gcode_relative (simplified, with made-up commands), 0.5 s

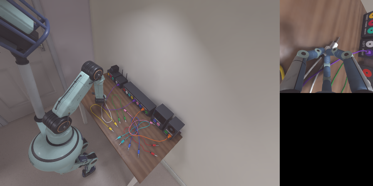R 412 227 820, 40 56 -73, 92 -23 32, 7, tips 0 -13 146, 6 4 143, -11 9 147. Base. Camera -31 -554 1889, 56 41 -72, 72 -67 18

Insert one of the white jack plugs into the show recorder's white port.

G91 G1 X-1.3 Y-1.5 Z13.0 A0.3 B-0.4 C-1.0 S0.0
